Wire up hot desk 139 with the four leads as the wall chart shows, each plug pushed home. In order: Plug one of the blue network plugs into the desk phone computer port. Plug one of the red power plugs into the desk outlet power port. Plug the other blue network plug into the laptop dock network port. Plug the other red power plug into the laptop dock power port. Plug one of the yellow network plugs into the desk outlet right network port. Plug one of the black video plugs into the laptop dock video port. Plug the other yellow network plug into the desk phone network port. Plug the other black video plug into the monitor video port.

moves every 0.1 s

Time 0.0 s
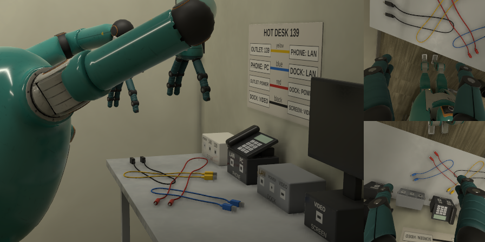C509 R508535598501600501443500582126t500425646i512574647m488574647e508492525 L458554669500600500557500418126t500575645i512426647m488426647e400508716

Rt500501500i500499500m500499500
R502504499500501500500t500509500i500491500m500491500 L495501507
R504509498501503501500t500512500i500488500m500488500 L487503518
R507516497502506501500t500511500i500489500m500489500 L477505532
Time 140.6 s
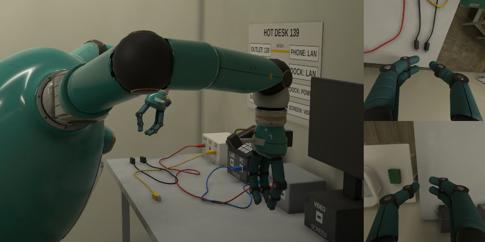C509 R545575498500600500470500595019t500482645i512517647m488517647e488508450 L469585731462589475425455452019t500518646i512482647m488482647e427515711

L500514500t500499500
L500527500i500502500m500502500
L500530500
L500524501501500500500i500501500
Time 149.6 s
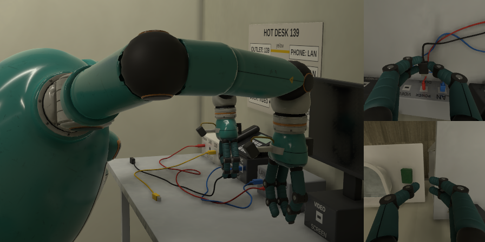C509 R550575480500600500470500595019t500482645i512517647m488517647e494508431 L536592599504599490484510598011t500514644i512488645m488483646e485526666

L541513456
L547517470
L550520485e522512459
L538517499
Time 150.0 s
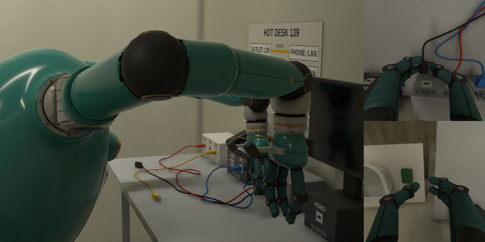C509 R550576480500600500470500596019t500482645i512517647m488517647e494508431 L556599587504599491485510598011t500514644i512488645m488483646e498532646

L523510505
L510505506
hold
hold
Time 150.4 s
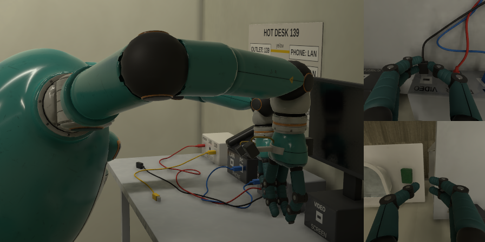C509 R550575480500600500470500595019t500482645i512517647m488517647e494508431 L560601589505599491484510598011t500514644i512488645m488483646e499534642

hold
hold
L502501503502500501500t500477489i500517493m500520492
L505501504503500501500t500476487i500518492m500521491
L505500503m500522491
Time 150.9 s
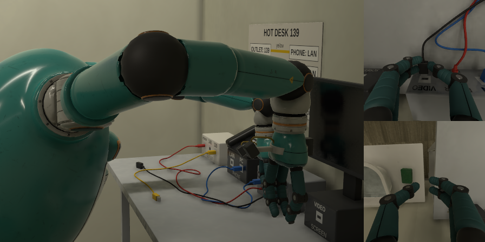C509 R550575480500600500470500596019t500482645i512517647m488517647e494508431 L561601590504600493484508598011t500514644i512488646m488483646e500534641

L504500502t500476487
L504500501
L504500501
L505500501
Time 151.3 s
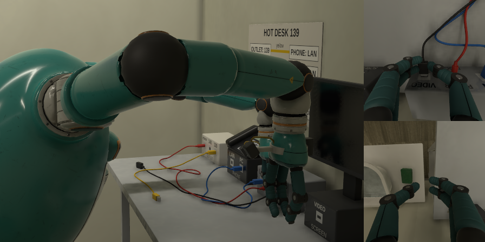C509 R550575480500600500470500596019t500482645i512517647m488517647e494508431 L563601590504600493484507598011t500514644i512488646m488483646e500534640

L505500502
L506500502501499500500
L508500503501498499500
L512500505
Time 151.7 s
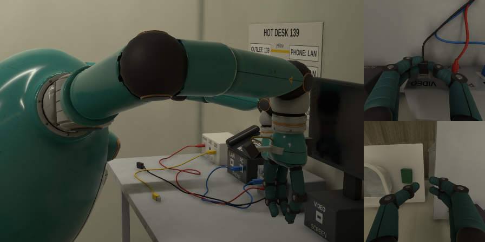C509 R550575479500600500470500596019t500482645i512517647m488517647e494508431 L564601591504600494483507598011t500514644i512488646m488483646e501535638

L514500506
L511500505
hold
L505500503
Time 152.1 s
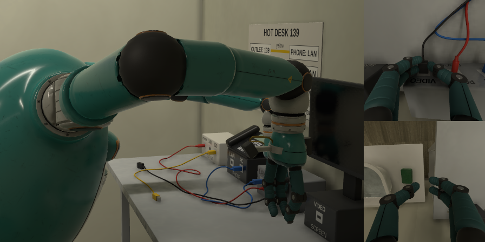C509 R550575479500600500470500595019t500482645i512517647m488517647e493508431 L565601591503600494484507598011t500514644i512488646m488483646e501535637

L501500501
hold
hold
L502500501
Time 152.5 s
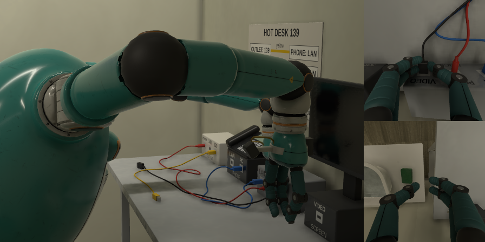C509 R550575480500600500470500596019t500482645i512517647m488517647e494508431 L565601591504600494483507598011t500514644i512488646m488483647e501535638

hold
Lm500522491
Lt500483492i500511495m500516494
L501500500t500498498i500500499m500505498
L501500499t500508501i500491501m500496500
Lt500509501i500490501m500495500
L501499499t500509502i500489502m500495500
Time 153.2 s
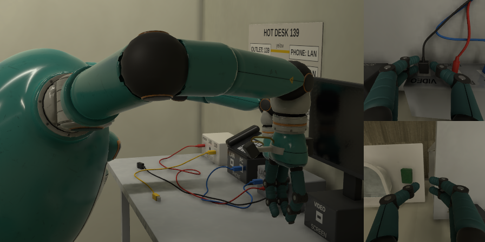C509 R550575480500600500470500596019t500482645i512517647m488517647e494508431 L565601591505600494483507598024t500521645i512481646m488479647e501535638

L499498499t500504501i500493501m500497500
L494491497t500501500i500498500m500499500
L489483493t500495500i500505500m500505500
L477477481500502500500t500494500e498483507
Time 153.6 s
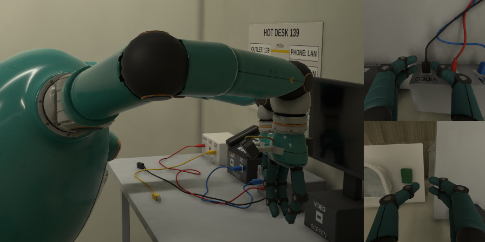C509 R550575480500600500470500595019t500482645i512517647m488517647e494508431 L562596588505600494483507598025t500521646i512479647m488480647e501533639

L464475469502506501500i500505500m500505500e499480503
L459480462506516501500t500495500i500506500m500505500e503482491
L461489461510526501500t500493497i500506498m500505498
L465495463511531500500t500498500i500503500m500502500
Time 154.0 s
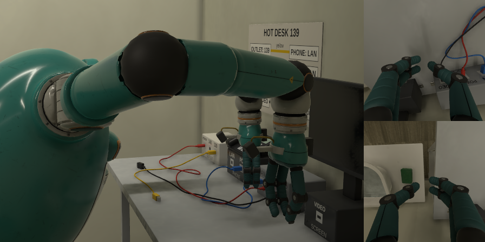C509 R550575480500600500470500596019t500482645i512517647m488517647e494508431 L545589573504600504511496599011t500514644i512486646m488485646e502525636

L469498467511532499500m500501500
L471500469511532498500
L471501470511532497500e505491470
L470503470511532495500e503489471
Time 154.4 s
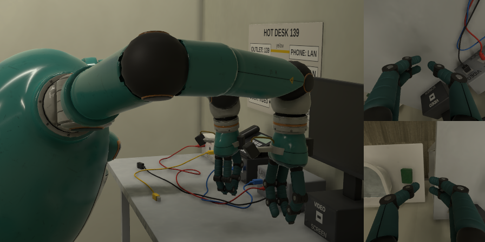C509 R550575480500600500470500596019t500482645i512517647m488517647e494508431 L532589560513598517556479580013t500515646i512485647m488486646e504522624

L469505469510532493500e502491470
L466508466508531492500e501493467
L463511464507529492500e500497464
L469510469504520495500
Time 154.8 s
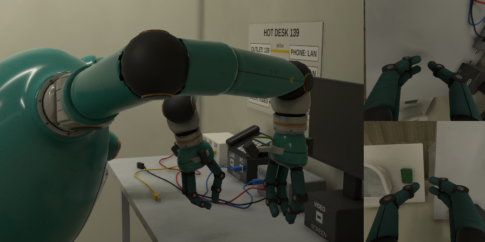C509 R550575480500600500470500595019t500482645i512517647m488517647e494508431 L519592547531593519579464549013t500515646i512485647m488486646e504518609

L478509478502509498500
L489506489500503500500
hold
hold
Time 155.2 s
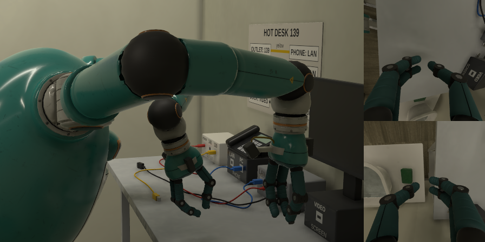C509 R550575480500600500470500595019t500482645i512517647m488517647e494508431 L513595541534592517583462541013t500515646i512485647m488486646e504520603

L500500500
hold
B500502500
B499506500
B498511500
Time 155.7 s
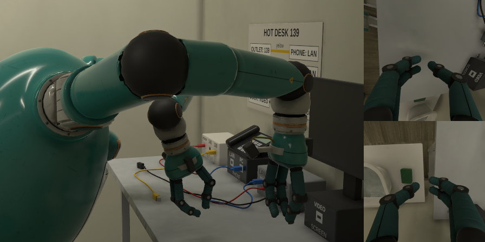C509 R550576480500600500470500595019t500482645i512517647m488517647e493508432 L513595542534593517583462541013t500515646i512485647m488486646e504520604

B497515500
B497519500
B496523500
B496526500
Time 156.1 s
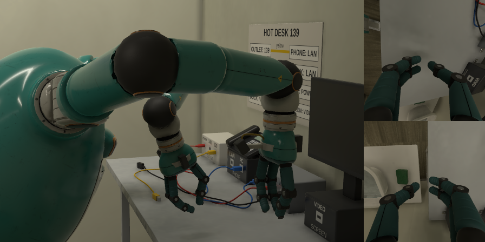C509 R546576488500600500470500596019t500482645i512517647m488517647e490508440 L510595549534593517583462541013t500515646i512485647m488486646e500520611

B495529500
B495531500
B494533501
B494536501
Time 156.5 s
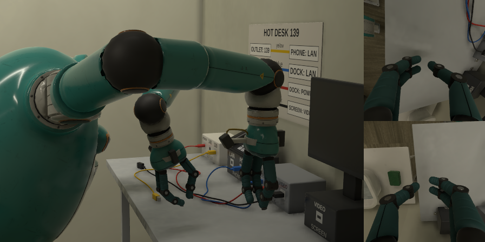C509 R540575500500600500470500595019t500482645i512517647m488517647e484508452 L504595562534593517583462541013t500515646i512485647m488486646e494520624

B494537500
B494538500
B493538500
B493537500
